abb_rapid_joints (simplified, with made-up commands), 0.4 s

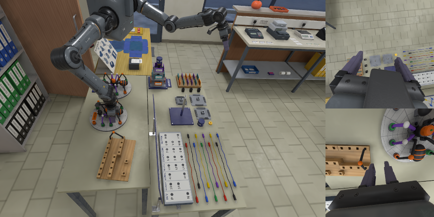R joints -5 91 -65 118 -23 -25 78, 136 -455 169, 0 0 -100, -38 92 0, 28. L joints 68 -8 -16 52 -3 -92 21, 775 92 591, 50 6 -87, 4 -100 -5, 94. Torso joints 679. Base. Camera 581 -1140 1133, -11 68 -73, 97 24 8
T_ROB_R: MoveAbsJ [-5.1,91.3,-64.6,117.8,-22.7,-24.7,78.0], v10, fine, tool0;
T_ROB_R: g_MoveTo 27.6;
T_ROB_L: MoveAbsJ [67.7,-8.1,-15.8,52.4,-3.4,-92.0,21.1], v10, fine, tool0;
T_ROB_L: g_MoveTo 94.0;
Set_torso [678.6];
Set_base [0.0,0.0,0.0];

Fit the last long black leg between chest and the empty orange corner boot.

T_ROB_R: MoveAbsJ [-3.9,90.4,-63.2,106.2,-24.0,-14.3,84.9], v200, fine, tool0;
